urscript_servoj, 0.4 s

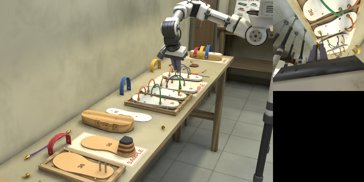R joints 3 109 -96 103 -66 104 17, 552 285 196, -6 -41 -91, 99 -15 0, 10. Torso joints 676. Base. Camera 74 1677 659, 42 -83 -37, -89 -45 0
servoj([0.0469, 1.9009, -1.6731, 1.8050, -1.1484, 1.8148, 0.2951])
rq_move(231)
set_torso([0.676])
set_base([0.000, 0.000, 0.0000])

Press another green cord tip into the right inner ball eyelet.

servoj([0.0062, 1.8628, -1.8357, 1.6312, -1.2205, 1.8242, 0.1229])
rq_move(254)
